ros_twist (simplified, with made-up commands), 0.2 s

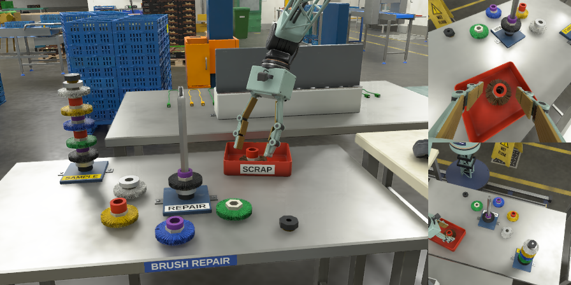R 965 222 67, -30 32 -90, 73 69 0, 98. Camera -149 468 505, 93 -10 -35, -12 -99 -2

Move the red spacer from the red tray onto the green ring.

twist: {linear: {x: 0.003, y: 0.002, z: 0.008}, angular: {x: 0.00, y: 0.00, z: 0.00}}
gripper: {position: 0.098}
